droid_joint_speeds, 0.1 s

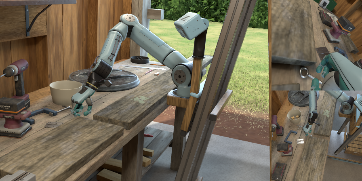R joints 16 60 75 128 -113 39 69, 601 313 21, 0 0 -100, 49 87 0, 8, tips 18 31 106, 18 63 108, 6 44 74, -10 40 66, -21 39 60. Torso joints 597. Camera -190 1524 595, 38 -88 -29, -91 -41 5

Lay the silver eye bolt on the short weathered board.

[-0.04, 0.14, -0.11, -0.01, -0.20, -0.02, 0.00, 0.92, 0.000, 0.000, 0.000, 0.000, 0.000, 0.000, 0.000, 0.000, 0.000, 0.000, 0.000, 0.000, 0.000, 0.000, 0.000, 0.000]
